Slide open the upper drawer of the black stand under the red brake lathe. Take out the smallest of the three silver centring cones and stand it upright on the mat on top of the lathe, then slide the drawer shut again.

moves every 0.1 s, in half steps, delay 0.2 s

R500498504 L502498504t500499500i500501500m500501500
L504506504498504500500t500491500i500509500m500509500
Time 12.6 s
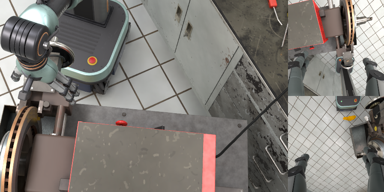C568 R341734384500600500595500468126t500425646i512574647m488574647e364703455 L453734346500600500405500531126t500575645i512426647m488426647e477703418

L510520504494508500500t500488500i500512500m500512500
L518540507488514500500t500489500i500511500m500511500
L526556511484520501500t500491500i500511500m500511500
L535568517482526501500t500493500i500511500m500511500
L541572523480530501500t500494500i500511500m500511500
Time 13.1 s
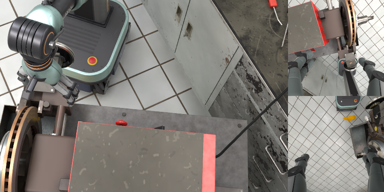C568 R340734384500600500595500468126t500425646i512574647m488574647e364703455 L456740347500600495408502538108t500563646i512438647m488438647e479708421

L545572532478532501500t500494500i500511500m500511500
L548566540478532501500t500494500i500511500m500511500
L550564546478532501500t500493500i500511500m500511500
L550562546480532501500t500492500i500512500m500511500
R502498502 L550564548480532499500t500491500i500512500m500512500
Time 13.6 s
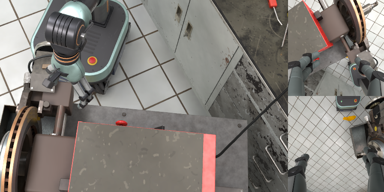C568 R340734384500600500595500468126t500425646i512574647m488574647e364703455 L467759354495597476421511561082t500553646i512455647m488455647e490729437

L552564546480532499500t500491500i500512500m500512500
L552566544480532499500t500491500i500512500m500512500
L554570542480532499500t500491500i500506500m500506500
L556572540480534501500t500489500i500505500m500505500
L555574538480534501500t500488500
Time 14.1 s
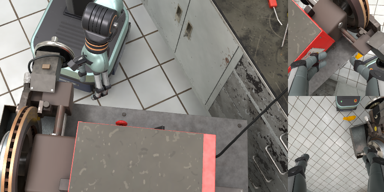C568 R341734384500600500595500468126t500425646i512574647m488574647e364703455 L480776365487592462442524578052t500541646i512471647m488471647e511741458

L555572534480532501500t500497499i500504499m500504499
L555574534478532501500t500490497i500509497m500510497
L555572534478532499500t500496499i500502499m500502499
L557574538478532499500t500489498i500505499m500505499
L556570540478532499500t500500501i500496501m500495501
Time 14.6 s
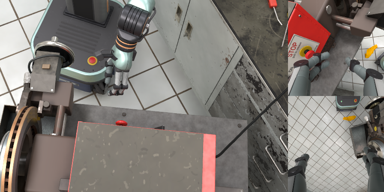C568 R341734384500600500595500468126t500425646i512574647m488574647e364703455 L494796374474584452467539586032t500528645i512479645m488479645e533738476

L556568544478530499500i500496501m500496501
L552558544478528497500
L544550542480526495500
L538544541482524495500
L534540541482520495500
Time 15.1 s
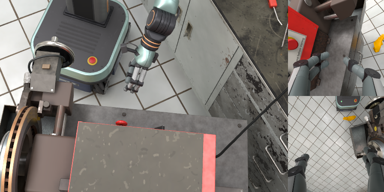C568 R341734384500600500595500468126t500425646i512574647m488574647e364702455 L507813384462574445491556582033t500526645i512476646m488476646e544733485

L529532535484516495500
L521524529488514496500
L513512520492510498500
L504506512
hold
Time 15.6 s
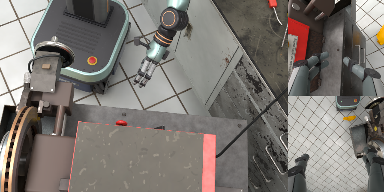C568 R341734384500600500595500468126t500425646i512574647m488574647e364702455 L515822392456569442505566575034t500526645i512475646m488475646e545732488

hold
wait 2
L500496502
hold
L500496504
hold
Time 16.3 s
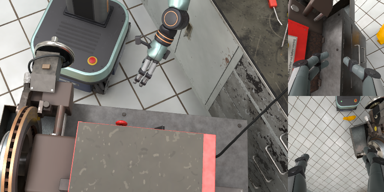C568 R341734384500600500595500468126t500425646i512574647m488574647e364702455 L515822393455568442506567574034t500526645i512475646m488475646e545732489

hold
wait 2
R498504504e500506500 L498504502e498508498
R498514504e500516500 L498514502e498518498
R500526504e500526498 L500524502e500528498
R500534502e500534498 L500534502e500536498
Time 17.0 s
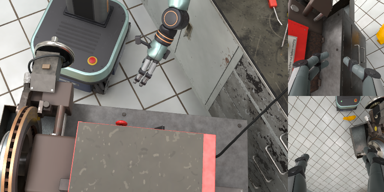C568 R341735384500600500595500468126t500425646i512574647m488574647e364703455 L515823393455568442506567574034t500526645i512475646m488475646e545732489

R500542502e500540498 L500542502e498544498
R500550502e500546500 L500550502e494550496
R498554504e500548502 L500554502e490552494
R498548504e500544500 L498546502e494546496
R498542504e500542500 L498542502e498546498
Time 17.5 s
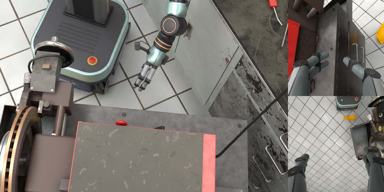C568 R341746384500600500595500468126t500425646i512574647m488574647e364713455 L515834393455568442506567574034t500526645i512475646m488475646e545742489

R500538502e500540498 L500538502e500544498
R500540502e500540498 L500542502e498544498
R500540502e500540498 L500540500e500544498
R500542504e500542498 L500542500e500546498
R498542504e500542500 L500540502e500544498
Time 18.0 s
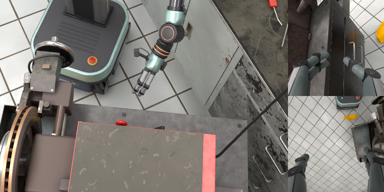C568 R341758384500600500595500468126t500425646i512574647m488574647e364724455 L515846393455568442506567574034t500526645i512475646m488475646e544754488

R498542504e500542500 L500540502e498544500
R498540502e500540498 L500540502e498544498
R500542502e500540498 L500544502e498546498
R500546502e500544500 L498546502e496548498
R500540502e500542498 L498540502e500544500
